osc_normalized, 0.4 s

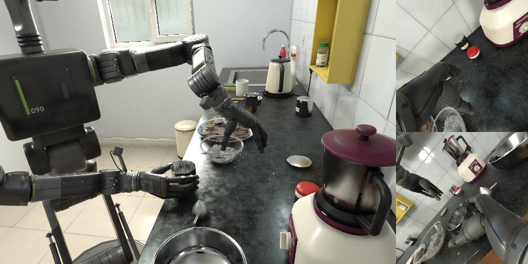R 399 278 971, -3 100 -9, 100 4 1, 96, tips 15 -11 123, 21 104 125, 4 104 125, -12 105 122, -28 100 105. L 505 422 1046, -1 1 -100, -71 -71 0, 95, tips 15 8 124, 21 -102 125, 4 -102 126, -13 -103 122, -28 -100 104. Camera 980 -40 1410, -76 50 -42, 57 82 -6

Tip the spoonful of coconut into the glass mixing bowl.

[0.007, -0.164, 0.016, 0.000, 0.000, 0.000, -1.00, 0.000, 0.000, 0.000, 0.000, 0.000, 0.000, 0.000, 0.000, 0.000, 0.000, 0.000, 0.000, 0.000, 0.000, 0.000, -0.047, -0.070, -0.004, -0.012, -0.007, -0.042, -0.99, 0.000, 0.000, 0.000, 0.000, 0.000, 0.000, 0.000, 0.000, 0.000, 0.000, 0.000, 0.000, 0.000, 0.000, 0.000]
